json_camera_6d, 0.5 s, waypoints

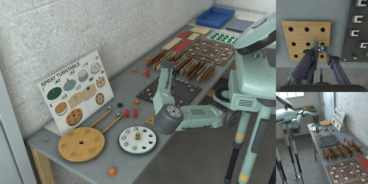R 147 88 1533, 1 82 57, 54 -48 69, 18. Base. Camera 992, -1 -83 -56
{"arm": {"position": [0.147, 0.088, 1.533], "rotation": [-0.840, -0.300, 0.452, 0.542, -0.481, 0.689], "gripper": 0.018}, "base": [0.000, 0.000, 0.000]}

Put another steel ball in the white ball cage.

{"arm": {"position": [0.089, 0.091, 1.452], "rotation": [-0.840, -0.300, 0.452, 0.542, -0.480, 0.689], "gripper": 0.000}, "base": [0.000, 0.000, 0.000]}
